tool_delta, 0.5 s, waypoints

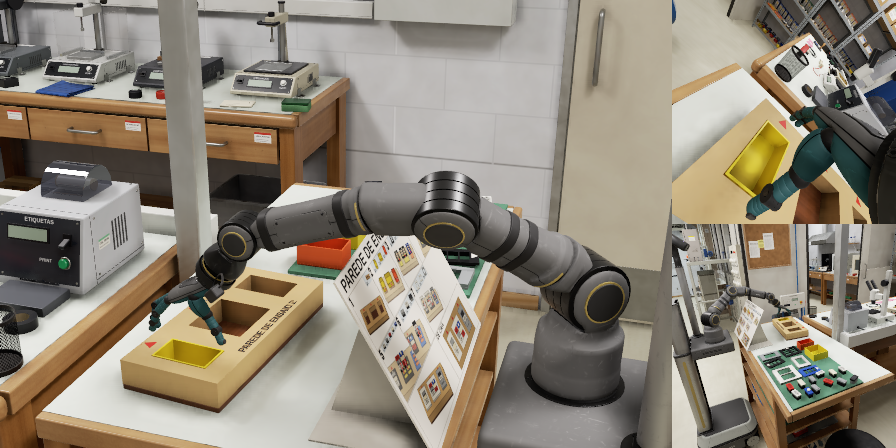R -242 706 1260, 0 100 0, -92 0 40, 81, tips 12 -23 96, 18 102 97, 3 103 97. Base. Camera 793, 0 38 93, 100 0 0

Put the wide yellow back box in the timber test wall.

R500500500t501500500i500500500m500500500 B500461501
